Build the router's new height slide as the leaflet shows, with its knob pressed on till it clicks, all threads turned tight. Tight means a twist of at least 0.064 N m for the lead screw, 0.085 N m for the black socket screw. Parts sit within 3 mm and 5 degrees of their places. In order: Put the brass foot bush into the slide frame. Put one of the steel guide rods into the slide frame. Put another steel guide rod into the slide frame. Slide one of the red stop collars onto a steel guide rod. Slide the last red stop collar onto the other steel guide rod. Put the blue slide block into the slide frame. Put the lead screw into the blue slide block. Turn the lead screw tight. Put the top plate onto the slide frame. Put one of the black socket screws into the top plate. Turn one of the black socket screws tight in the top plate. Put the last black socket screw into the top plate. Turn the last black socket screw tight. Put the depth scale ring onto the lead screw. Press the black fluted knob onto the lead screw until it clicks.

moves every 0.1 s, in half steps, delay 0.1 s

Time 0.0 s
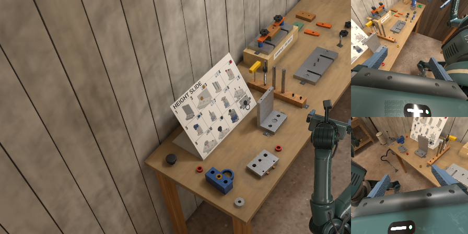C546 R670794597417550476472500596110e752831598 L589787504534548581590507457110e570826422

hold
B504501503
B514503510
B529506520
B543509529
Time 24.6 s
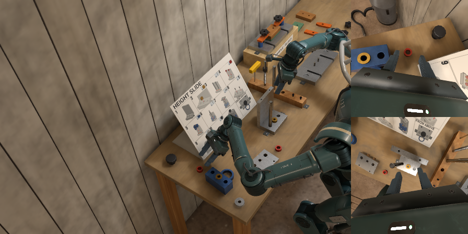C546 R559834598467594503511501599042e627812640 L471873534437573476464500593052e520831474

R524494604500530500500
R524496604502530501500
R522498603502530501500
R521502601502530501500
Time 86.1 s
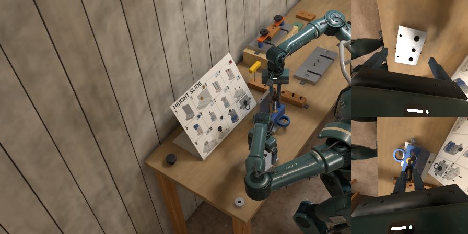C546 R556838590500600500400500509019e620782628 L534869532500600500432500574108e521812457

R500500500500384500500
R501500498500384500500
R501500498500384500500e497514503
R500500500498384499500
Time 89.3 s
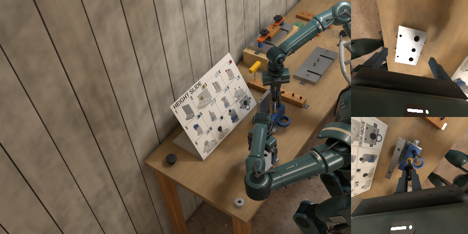C546 R555838589499600500600501492011e623761614 L534869531500600500432500574108e521812457

R501502503503616499500
R501502503503608499500
R501502503501570498500
R501502503501528498500
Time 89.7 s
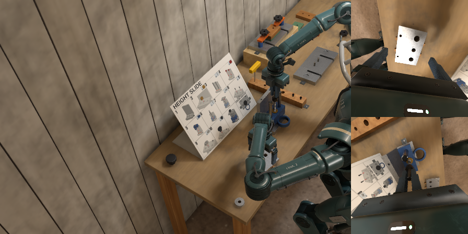C546 R555838589499600500562500421011e623755607 L534869531500600500432500574108e521812457

hold
hold
R501502503500452500510
R501502503500406500508
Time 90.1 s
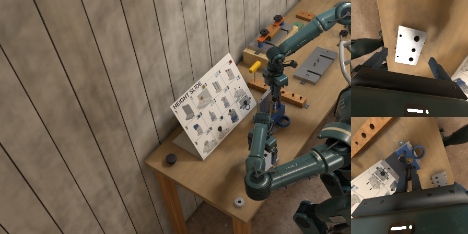C546 R555839589499600499551500414011e623755606 L534869531500600500432500574108e521812457

R502502501500382500500
R501500498500382500500
R499498497500382500500
R498498499500384500500e497526529
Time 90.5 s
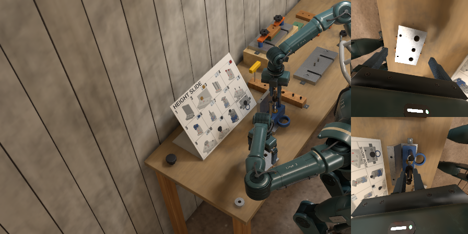C546 R556839590499600500596500471019e623760613 L534869532500600500432500574108e521812457

R499500502500384500500
R500500500498384499500
R500500500498382499500
R500500500500382500500
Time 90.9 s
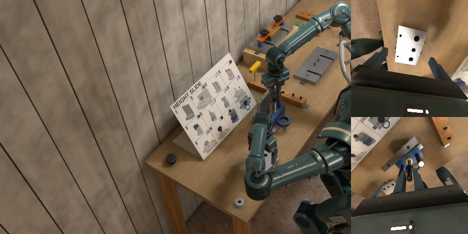C546 R556839590500600500586500551019e622766619 L534869531500600500432500574108e521812457

R501500498500384500500e497524516
R501500498498384499500
R498500499498384499500
R500500500499384502500
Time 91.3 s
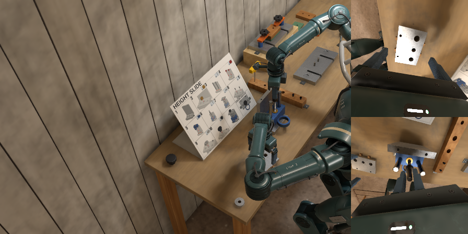C546 R556839590500600500520500598019e621772623 L534869531500600500432500574108e521812457

R500500500499384502500e498520512
R500500500500382500500
R498500499498384499500
R500502500498384499500
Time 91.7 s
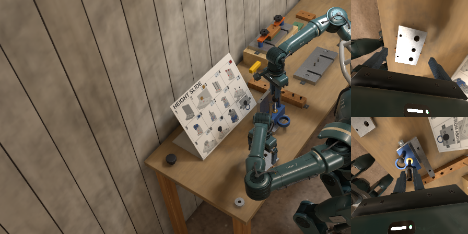C546 R556838590499600500441500580019e621777626 L534869531500600500432500574108e521812457

R500500500500384500500
R501500498500382500500e496516505
R501500498500384500500
R500500500500384500500
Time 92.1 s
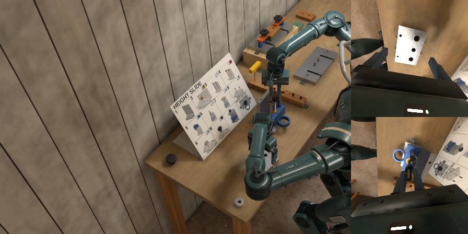C546 R556839590500600500400500509019e620782628 L534869532500600500432500574108e521812457

R500500500500384500500
R500500500498382499500
R500500500498384499500e497514503
R500500500500384500500
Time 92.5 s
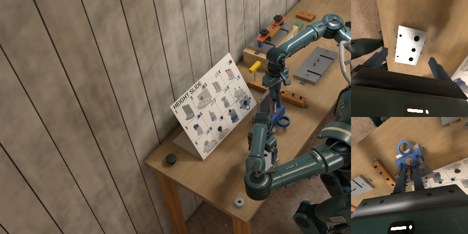C546 R556839590500600500426500433019e619787630 L534869531500600500432500574108e521812457

R500500500500384500500
R500500500500398500481
R498502499500476500500
R500500500500560500500
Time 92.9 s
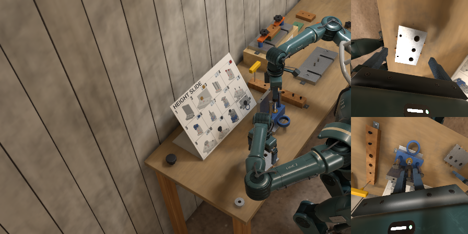C546 R556839590500600500489500401019e618790630 L534869531500600500432500574108e521812457

R501502498500606500500e505482497
R501502498500616500500
R501502498500618500500
R499502497500618500500
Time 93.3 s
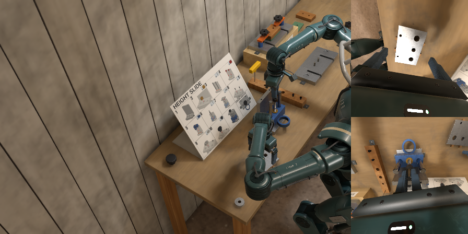C546 R556839590499600500442499419011e619788630 L534869532500600500432500574108e521812457

R498502499501616498500e502478492
R498502499500616500500
R501502498500616500500
R501502498500618500500
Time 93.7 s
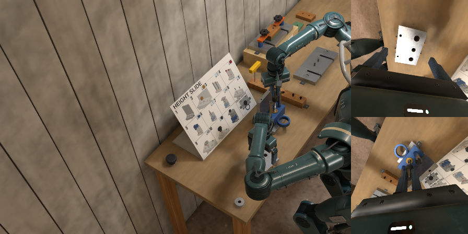C546 R556839590500600500401500488011e619783629 L534869532500600500432500574108e521812457

R501502498500616500500
R498502499500616500500e502474488
R498502499501616498500
R498502499501618498500
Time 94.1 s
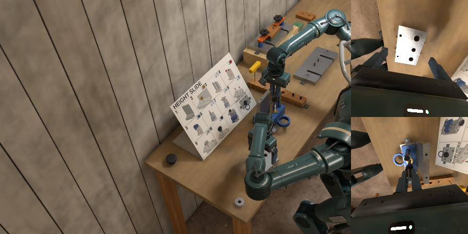C546 R556839590499600500425499566011e620779627 L534869532500600500432500574108e521812457

R500504500500616500500
R500504500502616501500e505472485
R500504500502616501500
R498504499501618498500
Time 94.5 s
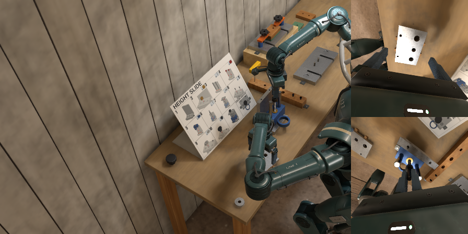C546 R556839590499600499488501599011e621774625 L534869532500600500432500574108e521812457

R500504500501616498500
R500504500501616498500e501470475
R500504500503616499500
R500504500503616499500
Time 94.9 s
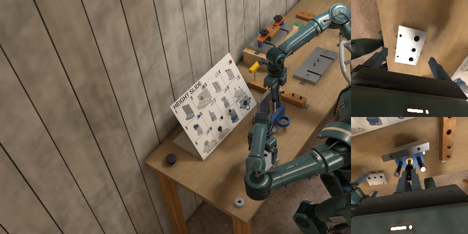C546 R556839590499600499573501568011e622768621 L534869531500600500432500574108e521812457

R501504503500616500500
R501504503500618500500
R501504503501618498500
R501504503501618498500
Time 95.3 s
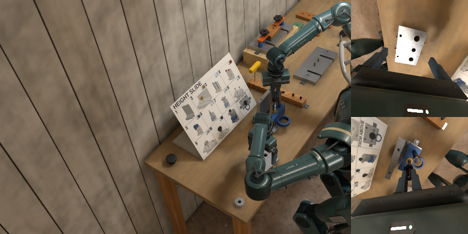C546 R555839589499600499600501492011e622762616 L534869531500600500432500574108e521812457

R501504503503616499500
R501504503503608499500
R501504504501570498500
R503502505501528498500
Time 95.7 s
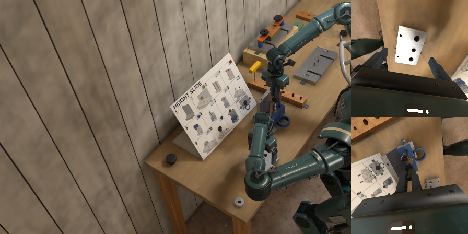C546 R555839589499600500569500427011e622757608 L534869531500600500432500574108e521812457

R503502503
hold
R503502503501492498510
R501502503501452498508
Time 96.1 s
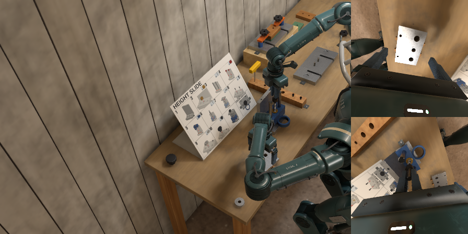C546 R555839589499600499551500414011e622756607 L534869531500600500432500574108e521812457

R500502500500410500500
R500500500500388500500e500522534
R500500500500384500500
R500500500500382500500
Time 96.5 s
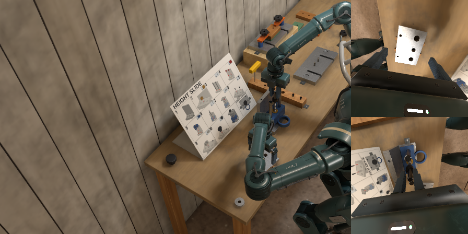C546 R555840590499600500582500443019e622759612 L534869532500600500432500574108e521812457

R500500500498384499500
R500500500498384499500
R500500500500384500500
R501500498500384500500e498526520
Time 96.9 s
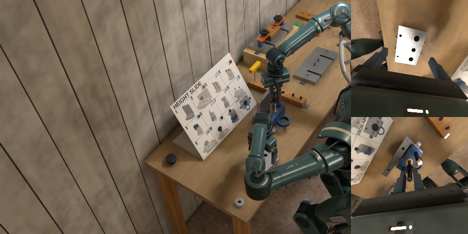C546 R556840590500600500595500532019e622766619 L534869532500600500432500574108e521812457

R501500498500384500500
R498500499498384499500
R498500499498382499500
R500500500497384501500e498524514
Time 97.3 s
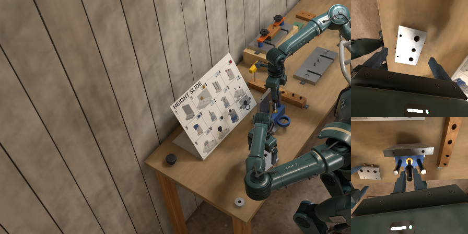C546 R556840590500600500539500592019e621772623 L534869531500600500432500574108e521812457

R500500500499384502500
R500500500500384500500
R500500500500382500500
R500502500498384499500
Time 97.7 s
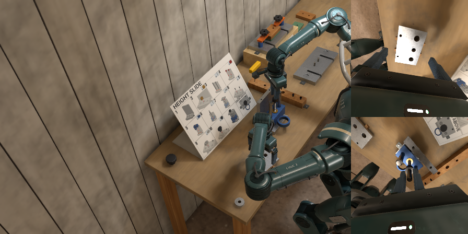C546 R556840590500600500458500591019e620777626 L534869531500600500432500574108e521812457

R501500498498384499500e497520510
R500500500500384500500
R500500500500382500500
R500502500500384500500
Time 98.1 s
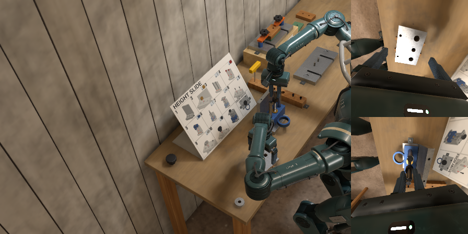C546 R556840590500600500408500540019e620782628 L534869532500600500432500574108e521812457

R498500499498384499500e497514503
R501500498498382499500
R501498498500382500500
R500500500500384500500
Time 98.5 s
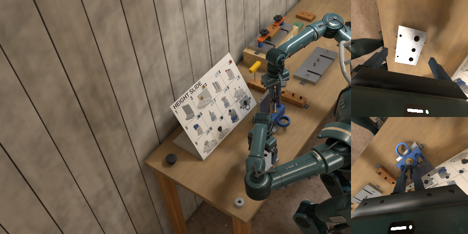C546 R555840590500600500414500450019e619786629 L534869531500600500432500574108e521812457

R500500500500384500500
R500500500500384500500
R500502500500396500481
R500500500498472499500e500498500
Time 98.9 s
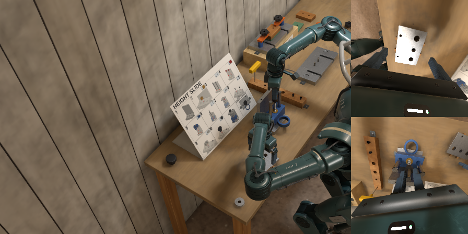C546 R556840590500600500469500405019e618790630 L534869532500600500432500574108e521812457

R500502500500554500500
R500500500500600500500
R500500500500608500500
R500500500500610500500
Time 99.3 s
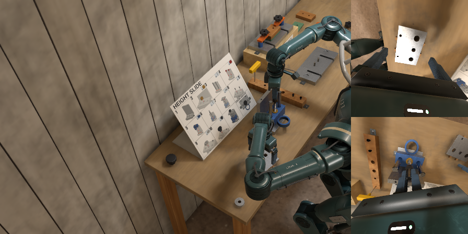C546 R556840590500600500473500404011e618789630 L534869532500600500432500574108e521812457

R501500498500610500500e502482494
R499500497500608500500
R499500497500608500500
R498502499500608500500
